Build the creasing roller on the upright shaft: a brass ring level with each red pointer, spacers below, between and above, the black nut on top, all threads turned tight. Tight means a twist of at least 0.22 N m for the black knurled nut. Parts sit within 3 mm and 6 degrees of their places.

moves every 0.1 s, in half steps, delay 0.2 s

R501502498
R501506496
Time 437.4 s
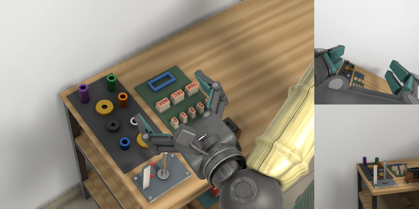C554 R512657364456521587580464549112e618614394

R503518497498500499500e493510529
R506540500494498500500e503504524
R510560503488496498500e495512542
R513578506482496497500
R512592510478494497500
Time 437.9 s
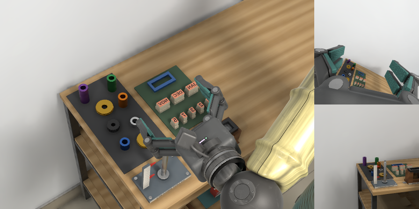C554 R514667365455527585578467552112e620613394

R510598509476492497500
R513596506472494496500
R515594507472494496500
R514596509472492496500
R513598506470492495500e469570616
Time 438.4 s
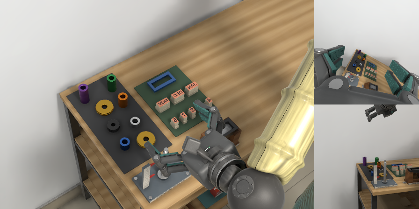C554 R517690368451545574574477563112e614620409

R513598506470492495500e471574616
R512596508472492496500e476576612
R515594507474494496500e480578607
R515588507478494495500
R511582505482494497500
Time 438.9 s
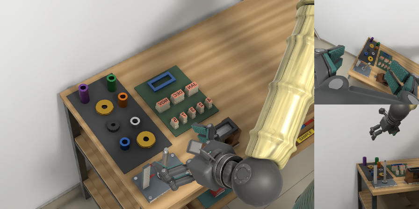C554 R520718371448564556569493572112e607634430

R508562502486496498500
R507540498
R503520497496500499500
hold
hold
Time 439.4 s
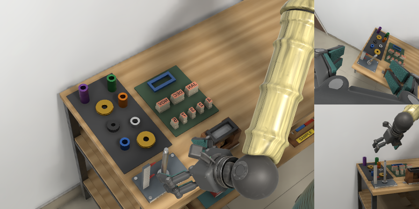C554 R523732373447571547566500575112e604642438

hold
hold
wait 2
R500502492
hold
hold
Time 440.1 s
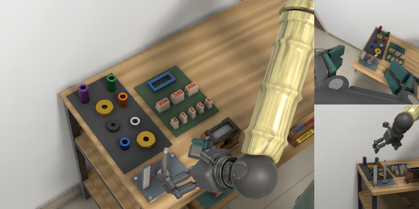C554 R523733373447571547566500575112e604642438

hold
R494506505500498500500
R485514514500494500492
R474526530500488500500
R465538546500482500488
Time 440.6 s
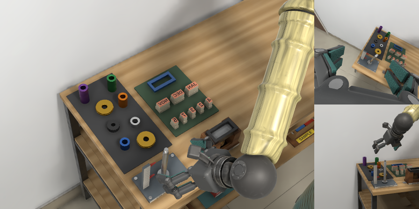C554 R521734374446571546565500576109e604643440

R457548558500476500500
R453550563499470502492
R452550563499466502500
R452550563499466502493
R454550561499466502500
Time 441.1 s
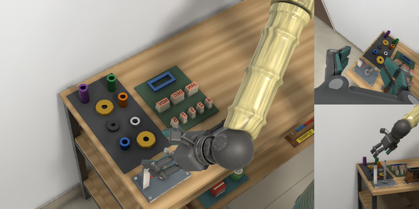C554 R509746391437571532545500590089e610657459

R455550559500464500493
R457552560500464500500
R459556559499466502492
R459562559499466502500
R462566557499468502494
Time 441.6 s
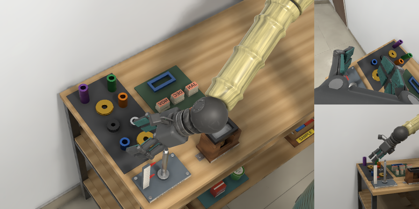C554 R496762410430571507510500599068e620675476

R468568551499472502500
R475562540500478500500e499558523
R483546528500486500500e495542515
R490530514500492500500
R497516503
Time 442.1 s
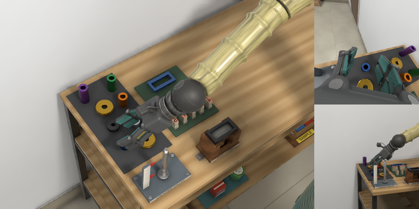C554 R488777423429570492489500599062e624688483

R501508496500500500497
R502504494500500500497
hold
hold
hold
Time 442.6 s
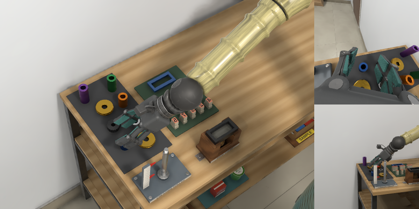C554 R488778423429570492488500599059e624689484

R501502496
R501504496500500500496
R499510496
R499520496501500498493
R501534496
R501546496
R501544496
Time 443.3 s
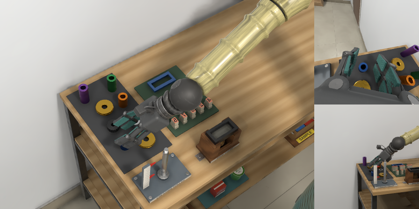C554 R488781423429570492488500599048e623692485

R499534496
R500526494
R502520494
hold
R501506496
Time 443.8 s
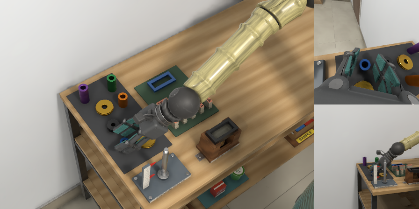C554 R488790423429570492489500599048e622699486

hold
R502504494
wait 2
R502504494
R502506494
hold
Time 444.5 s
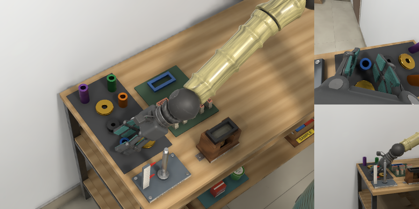C554 R488791423429570492489500599048e622700486

hold
hold
R501502496501500498460
R501504496501500498460
R502504494500500500460
R502504494500500500468
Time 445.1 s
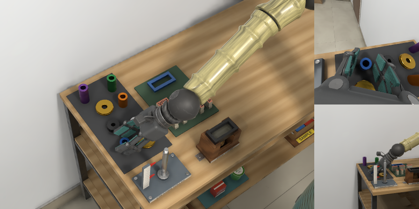C554 R488791423430571492489500599032e622699486

hold
hold
R502498494
R501488496500498500500
R504468495500496500500
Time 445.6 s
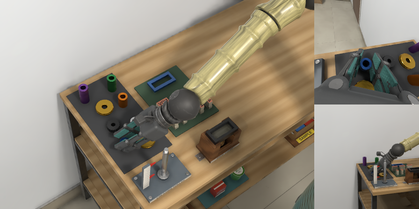C554 R488791423429570492489500599029e622699486

R507448492501492498500
R511430485501488498500
R517420478501484498500
R527418473501482498500e514400460
R536422463499480498500e521416467
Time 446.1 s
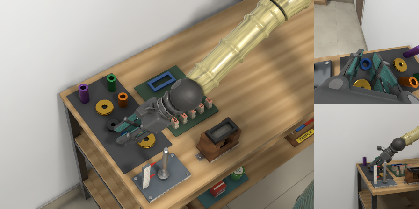C554 R489777422430570487481500598029e626681481

R543428457499478498500e525442479
R548432452501478498500
R554440446502480501500
R560448441500484500500
R560464441500486500500e529534530
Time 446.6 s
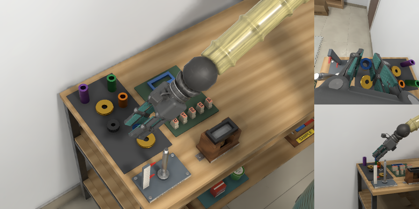C554 R500755412434571474463500593029e638659474

R557482442500488500500e518538529
R547498450501490498500e508544530
R532504464e499546531
R517506478500498500500e492552533
Re489552534
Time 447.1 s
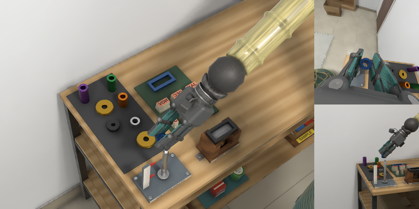C554 R516748399438571466453500588029e646655473

R500504492
hold
hold
hold
hold
R498502493
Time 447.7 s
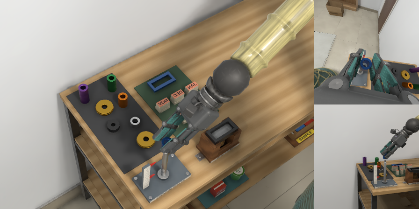C554 R516748398438571466452500588029e646656473

hold
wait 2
R500512494
R500524494
R500530494
R502534494
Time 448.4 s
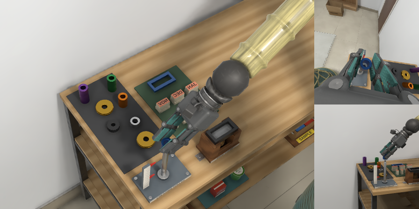C554 R516751398438571466452500588029e645656473

R502536492
R502540492501500498500e474560532
R503554490e470562530
R503568490e464564529
R503574490e463572531
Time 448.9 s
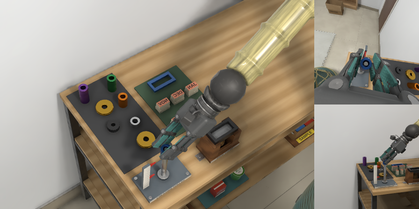C554 R516760398438571466452501588029e641662476

R502576492500500500500e466574529
R502574492e469574526
R502570492500500500500e472570523
R502562494
R502550494
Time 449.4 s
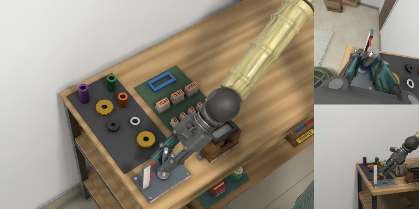C554 R516779398438570466453500588028e635685486

R502538494
R502528494
hold
R502510494
hold
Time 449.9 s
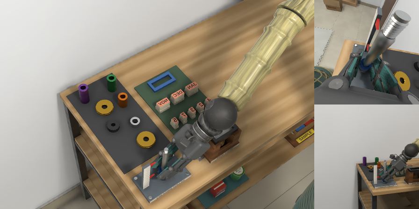C554 R516786398437570466452500588028e634695489

hold
R502510494501500498516
hold
hold
hold
hold
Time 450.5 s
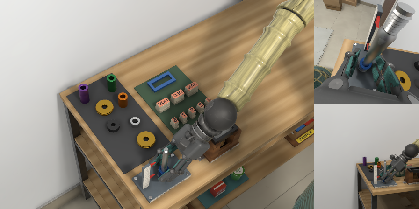C554 R516787399438571466453500588044e633695489

hold
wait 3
R503506490
hold
hold
hold
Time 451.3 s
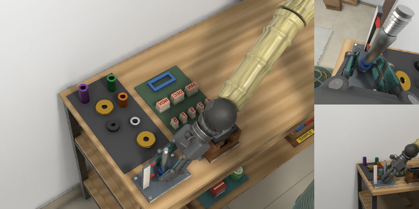C554 R516787398438571466453500588044e633695489

R513500498
R526492504
R541480517
R550472528501500498505
R539468535501508498500
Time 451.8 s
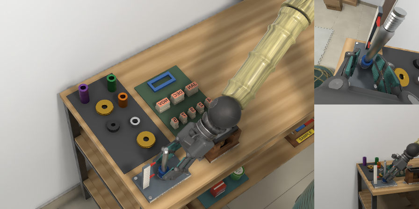C554 R523783402437571467453500588045e640691490

R520470544499520496507
R501478544500528494500
R486482540502534492506
R475490532502536492500
R470496529500536492505
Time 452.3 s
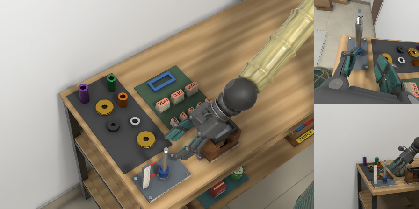C554 R525775415434573482475501597061e652684489

R467502525500536492500
R466504521502534494505
R466508517502534494500
R466512517502536494505
R464514516502536494500e444522493
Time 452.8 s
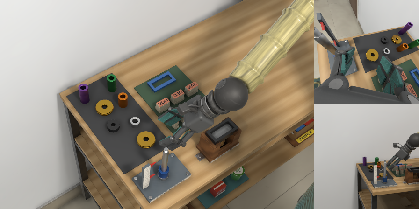C554 R517775422436577501505502600071e642683487

R462514514502534494506e438524489
R460514513502534494500
R460516513502530494500
R466514508501520496500
R477512506501512498500
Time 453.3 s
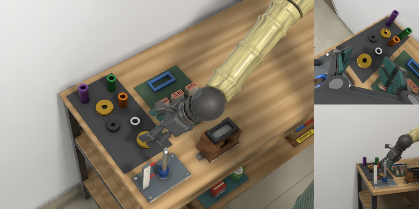C554 R505779428445580523538500592083e625684482

R491506501
R499502498502502501503
hold
R499500496500500500500
hold
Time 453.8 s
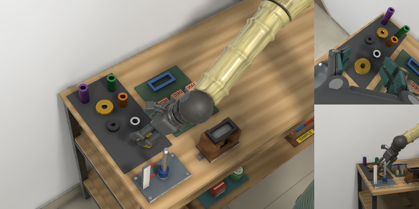C554 R503780429446580525542500591086e621685481

hold
R499502496
hold
hold
hold
